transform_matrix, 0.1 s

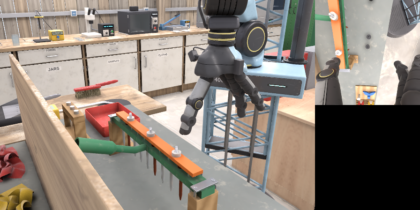R 576 19 219, 0 0 -100, -82 57 0, 152, tips 0 -91 176, 30 125 157, 0 90 178, -30 124 157. Camera 1210 144 495, -85 -38 -36, -40 92 -1
matrix: -0.568 -0.823 0.004 0.576 -0.823 0.568 0.001 0.019 -0.003 -0.002 -1.000 0.219; gripper: 0.152; thumb: 0.000 -0.091 0.176; index: 0.030 0.125 0.157; middle: 0.000 0.090 0.178; ring: -0.030 0.124 0.157

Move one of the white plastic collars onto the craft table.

matrix: -0.568 -0.823 0.004 0.585 -0.823 0.568 0.001 0.013 -0.003 -0.003 -1.000 0.219; thumb: 0.000 -0.088 0.176; index: 0.030 0.124 0.157; middle: 0.000 0.085 0.178
